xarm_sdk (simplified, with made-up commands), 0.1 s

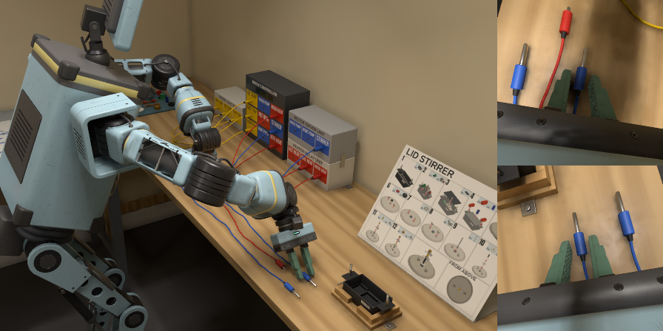R 412 -612 16, 0 -60 -80, -100 2 -1, 25. L 412 63 16, 1 61 -79, 100 -2 0, 25. Base. Camera -339 -1568 970, 46 76 -47, 86 -51 0
right.set_servo_cartesian([411.9, -612.0, 15.8, -179.1, -37.0, -91.7])
right.set_gripper_position(190)
left.set_servo_cartesian([412.2, 62.6, 15.7, -179.7, -37.5, 88.8])
left.set_gripper_position(196)
base.move(0.0, 0.0, 0.0)

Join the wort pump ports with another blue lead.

right.set_gripper_position(0)
left.set_servo_cartesian([412.2, 62.6, 15.8, -179.7, -37.5, 88.8])
left.set_gripper_position(3)
base.move(0.1, 0.1, 0.0)
